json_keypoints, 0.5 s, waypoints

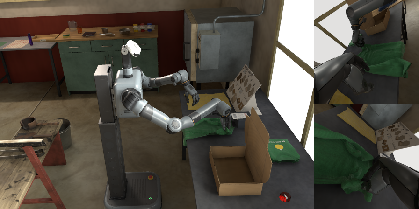R 695 -76 69, 7 -10 -99, 38 92 -6, 0, tips 16 33 124, 24 48 124, 6 50 125, -13 47 121. L 488 166 144, 0 0 -100, -70 71 0, 37, tips 17 -20 124, 26 -73 125, 6 -73 124, -15 -73 121. Base. Camera 246 -1768 1210, -1 88 -48, 100 -2 -4
{"right": {"points": [686.6, -63.7, 188.0, 691.6, -84.8, 69.6, 699.2, -66.3, 68.3], "thumb": [16.1, 33.2, 124.0], "index": [23.6, 48.1, 124.2], "middle": [5.6, 49.5, 125.3], "ring": [-12.6, 47.1, 121.2]}, "left": {"points": [488.3, 166.5, 264.3, 468.5, 186.2, 144.2, 508.4, 145.8, 144.4], "thumb": [16.9, -19.8, 123.6], "index": [25.9, -73.0, 124.9], "middle": [5.6, -73.3, 124.2], "ring": [-14.9, -73.3, 121.3]}, "base": [0.0, 0.0, 0.000]}

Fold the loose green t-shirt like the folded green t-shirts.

{"right": {"points": [680.8, 5.9, 177.0, 694.2, -39.5, 66.3, 700.9, -21.2, 61.4], "thumb": [21.4, 70.0, 107.0], "index": [21.7, 28.6, 114.6], "middle": [5.6, 37.8, 118.9], "ring": [-12.2, 47.0, 121.2]}, "left": {"points": [488.3, 166.6, 264.2, 468.4, 186.5, 144.1, 508.5, 145.7, 144.3], "thumb": [16.9, -20.0, 123.6], "index": [26.0, -73.8, 124.7], "middle": [5.6, -73.4, 124.2], "ring": [-14.8, -73.1, 121.0]}, "base": [-0.2, 0.0, 0.000]}
